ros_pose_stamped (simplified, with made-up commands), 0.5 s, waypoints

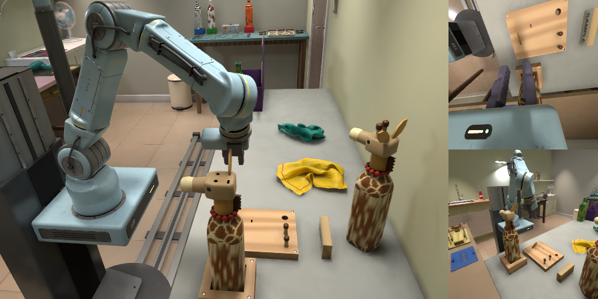R 526 -101 267, 0 32 -95, 100 0 0, 22. Camera 603 -760 666, -14 86 -49, 99 13 -6
pose: {position: {x: 0.5262, y: -0.1014, z: 0.2668}, orientation: {x: -0.699, y: -0.697, z: -0.114, w: 0.114}}
gripper: {position: 0.0220}

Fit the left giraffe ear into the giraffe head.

pose: {position: {x: 0.5106, y: -0.0876, z: 0.0802}, orientation: {x: -0.706, y: -0.708, z: 0.002, w: 0.002}}
